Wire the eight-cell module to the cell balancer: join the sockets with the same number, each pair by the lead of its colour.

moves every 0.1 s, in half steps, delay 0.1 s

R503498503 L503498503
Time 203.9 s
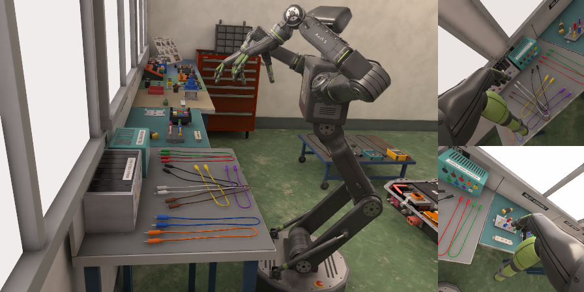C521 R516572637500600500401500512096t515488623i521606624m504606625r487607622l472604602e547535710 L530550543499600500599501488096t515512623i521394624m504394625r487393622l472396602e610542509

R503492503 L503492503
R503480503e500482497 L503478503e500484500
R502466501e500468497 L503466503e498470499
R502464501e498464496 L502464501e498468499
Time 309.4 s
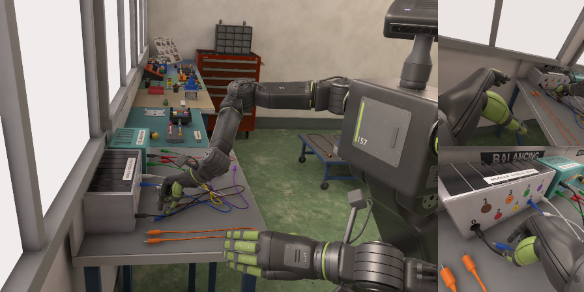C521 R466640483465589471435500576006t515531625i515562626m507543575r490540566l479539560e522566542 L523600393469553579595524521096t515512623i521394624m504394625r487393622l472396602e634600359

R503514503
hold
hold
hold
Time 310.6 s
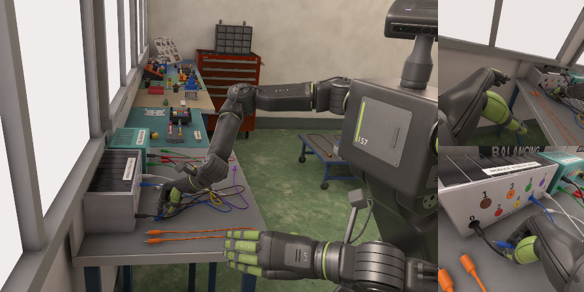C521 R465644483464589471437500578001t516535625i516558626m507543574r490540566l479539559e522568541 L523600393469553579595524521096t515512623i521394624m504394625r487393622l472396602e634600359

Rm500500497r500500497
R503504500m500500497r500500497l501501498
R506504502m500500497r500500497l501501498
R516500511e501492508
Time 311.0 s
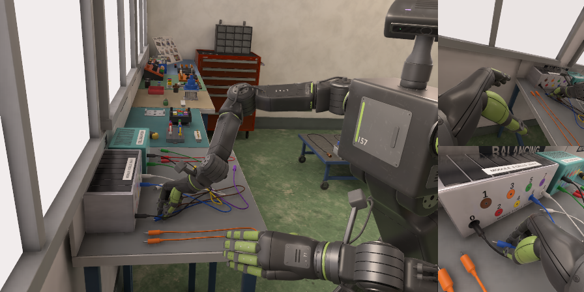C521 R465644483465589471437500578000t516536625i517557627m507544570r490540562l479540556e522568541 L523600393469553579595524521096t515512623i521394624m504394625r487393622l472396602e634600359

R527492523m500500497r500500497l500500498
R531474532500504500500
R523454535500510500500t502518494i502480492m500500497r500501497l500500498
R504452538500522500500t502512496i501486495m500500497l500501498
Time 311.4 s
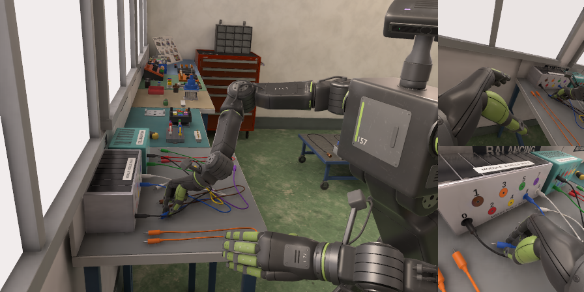C521 R469642487464589472438500578000t514536625i517557627m507544567r490540559l479540554e523565545 L522600393469553579595524521096t515512623i521394624m504394625r487393622l472396602e634600359

R488460545500532500500t502511497i501487496
R484472562500534500500t502510497i501488496m500501498r499501499
R487480583500534500500l500501499
R490484594500532500500r500501499
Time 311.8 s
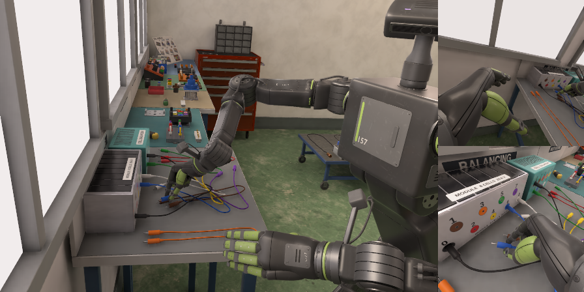C521 R468634497460589479454500589001t514535625i516557627m507544564r490541557l479541552e524562550 L523600393469553579595524521096t515512623i521394624m504394625r487393622l472396602e634600359

R495486595500530500500
R496486597500528500500
R495484595500524500500
R492478593500520500500
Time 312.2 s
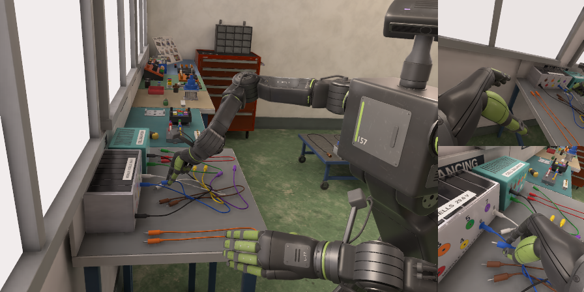C521 R466631518456589488476501597001t515534625i516557626m507545563r490542556l478542551e528561560 L523600393469553579595524521096t515512623i521394624m504394625r487393622l472396602e634600359

R489472590502516501500
R487466589502512501500t500512496r499501500e526482546
R487462589500508500500e530480544
R484464589500506500500
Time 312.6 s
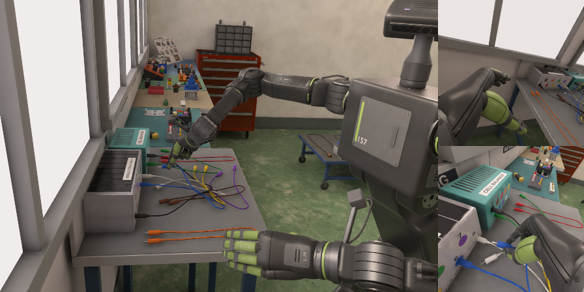C521 R463626538455589494488500599001t515534625i516557626m507545563r490542556l478542551e533558570 L523600393469553579595524521096t515512623i521394624m504394625r487393622l472396602e634600359

R483470591
R480482594502502501500
R477494591502502501500
R478516581
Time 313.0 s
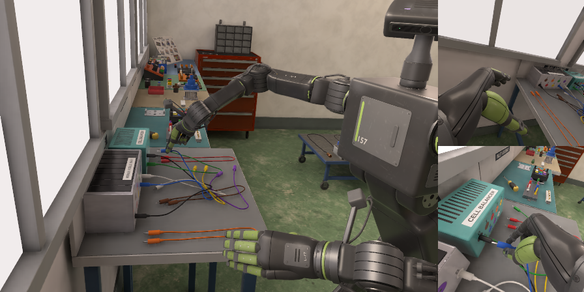C521 R459620558455589496491501600001t514534625i516557626m507545563r490543556l478542551e540556580 L523600393469553579595524521096t515512623i521394624m504394625r487393622l472396602e634600359

R480538567
R483560538t500514496i502486495
R484568510500500500500t500516495i503484494
R485556495t500517494i503483493
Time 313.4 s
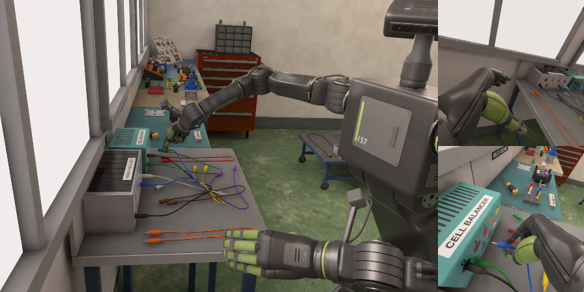C521 R454628572455589496492500600001t514534625i516557626m507545563r490543556l478542551e542559581 L523600393469553579595524521096t515512623i521394624m504394625r487393622l472396602e634600359

R488536495t501519494i503481493
R495516496t502517495i503483494
R501504498t502512497i502489497r500501499
Rt502511497
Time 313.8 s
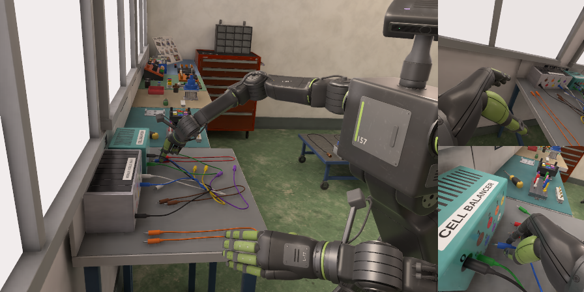C521 R451637571455589496492500600001t513535625i516556626m507545563r490543556l478542551e538563577 L522600393469553579595524521096t515512623i521394624m504394625r487393622l472396602e634600359

Ri502488496
hold
hold
R503496497
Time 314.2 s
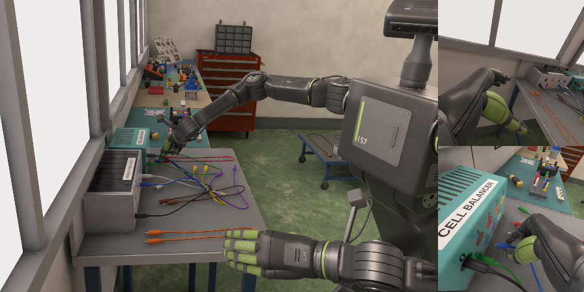C521 R451638572455589496492500600001t514535625i517557627m507545563r490543556l478542551e538563577 L523600393469553579595524521096t515512623i521394624m504394625r487393622l472396602e634600359

hold
hold
hold
R494494498499514504500
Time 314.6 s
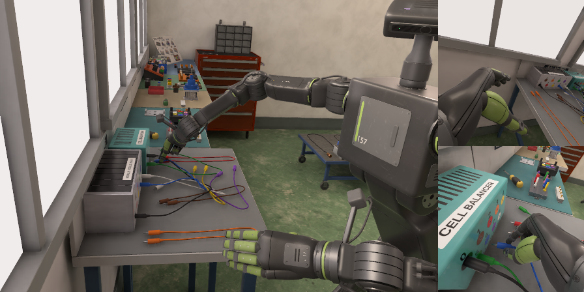C521 R451638571455589496492500600001t514535625i517557627m507545563r490543556l478542551e538563576 L522600393469553579595524521096t515512623i521394624m504394625r487393622l472396602e634600359

R488492495499526507500e475498465
R487492494499520504500e478498468
R487494497
hold
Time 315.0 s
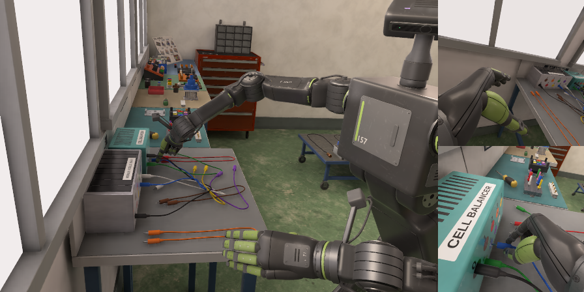C521 R448637571452588501505501600001t514535625i517557627m507545563r490543556l478542551e534563572 L522600393469553579595524521096t515512623i521394624m504394625r487393622l472396602e634600359

R500498500
hold
hold
Rt502513496
R498498499t503513496i501487495
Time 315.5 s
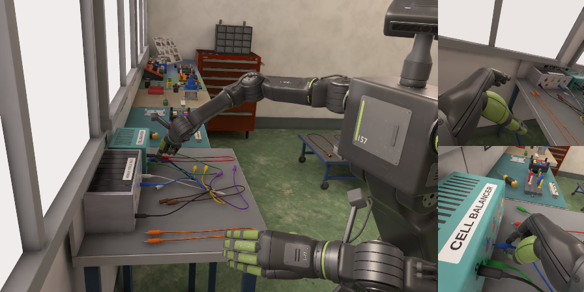C521 R448637571452588501505501600001t513535625i517557627m507545563r490543556l478542551e534563571 L523600393469553579595524521096t515512623i521394624m504394625r487393622l472396602e634600359

R497498497
R495496496t503515495i502485494
R494496498t504517494i503483494
R494496498t504519493i503481492
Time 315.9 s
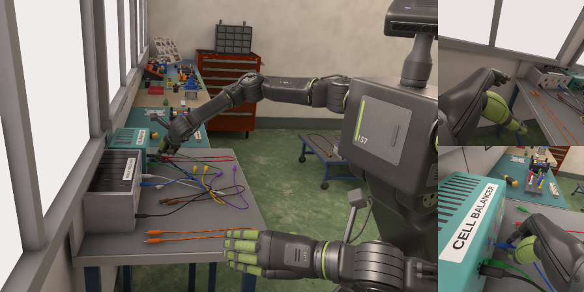C521 R447637571452588501505501600000t512535625i516557626m507545563r490543556l478542551e533563570 L523600393469553579595524521096t515512623i521394624m504394625r487393622l472396602e634600359

R493498496t505520492i504478491
Rt506522492i505476490
R494498495t507524491i505474489
hold
